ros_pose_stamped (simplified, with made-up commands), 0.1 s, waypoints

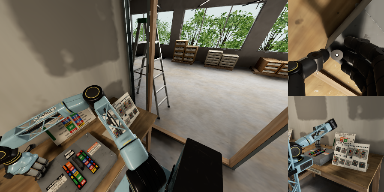R 668 296 115, 0 0 -100, -77 -63 0, 26, tips 0 -25 176, 30 23 178, 0 24 179, -30 22 178. Base. Camera -12 129 836, 44 -70 -56, -84 -54 0
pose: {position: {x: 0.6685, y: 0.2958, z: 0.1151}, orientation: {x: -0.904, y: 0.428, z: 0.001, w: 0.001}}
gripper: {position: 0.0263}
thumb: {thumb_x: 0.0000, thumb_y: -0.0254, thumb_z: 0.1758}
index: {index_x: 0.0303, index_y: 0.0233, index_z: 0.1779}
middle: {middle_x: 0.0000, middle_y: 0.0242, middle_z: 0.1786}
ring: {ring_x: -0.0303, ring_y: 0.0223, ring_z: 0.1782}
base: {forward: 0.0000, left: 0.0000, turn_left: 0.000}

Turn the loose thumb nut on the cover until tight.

pose: {position: {x: 0.6684, y: 0.2950, z: 0.1152}, orientation: {x: -0.904, y: 0.428, z: 0.001, w: 0.001}}
gripper: {position: 0.0212}
thumb: {thumb_x: 0.0000, thumb_y: -0.0206, thumb_z: 0.1758}
index: {index_x: 0.0303, index_y: 0.0184, index_z: 0.1779}
middle: {middle_x: 0.0000, middle_y: 0.0235, middle_z: 0.1784}
ring: {ring_x: -0.0303, ring_y: 0.0174, ring_z: 0.1782}
base: {forward: 0.0002, left: 0.0001, turn_left: -0.001}
